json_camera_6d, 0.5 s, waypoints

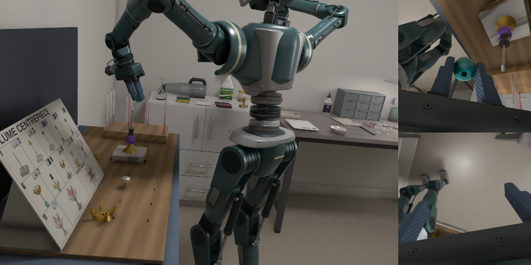R 408 -466 1791, -11 95 30, 74 -12 66, 110. L -222 -130 1234, 26 87 42, -74 -9 66, 30. Base. Camera 548, 11 -95 -30
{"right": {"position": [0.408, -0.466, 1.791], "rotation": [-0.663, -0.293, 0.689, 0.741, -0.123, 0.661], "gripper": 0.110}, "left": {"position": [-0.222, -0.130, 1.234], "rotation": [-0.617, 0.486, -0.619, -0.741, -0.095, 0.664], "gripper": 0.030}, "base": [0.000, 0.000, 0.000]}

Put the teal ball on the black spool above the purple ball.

{"right": {"position": [0.408, -0.466, 1.791], "rotation": [-0.663, -0.293, 0.689, 0.741, -0.122, 0.661], "gripper": 0.110}, "left": {"position": [-0.254, -0.128, 1.305], "rotation": [-0.688, 0.152, -0.710, -0.719, -0.279, 0.637], "gripper": 0.000}, "base": [0.000, 0.000, 0.000]}
